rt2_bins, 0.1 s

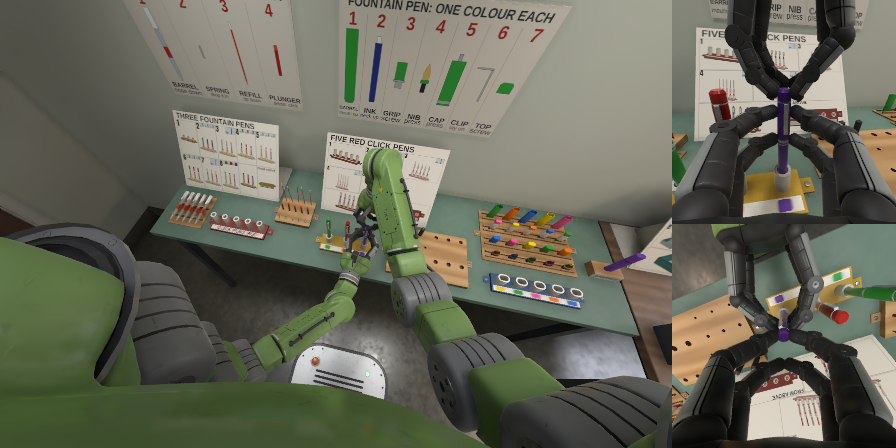R 541 0 149, 0 0 -100, 31 95 0, 9, tips 18 -12 146, 18 13 146, -18 6 144, -18 -6 144. L 519 6 102, 99 -15 -2, -15 -99 0, 11, tips 19 13 146, 18 -14 146, -18 -14 146, -18 13 145. Base. Camera 100 15 840, 51 11 -86, 22 -98 0

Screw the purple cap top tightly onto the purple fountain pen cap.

0 128 128 128 128 128 119 255 128 124 130 128 133 130 128 131 129 128 125 130 128 128 128 128 128 128 255 128 128 128 128 128 128 128 128 128 128 128 128 128 128 128
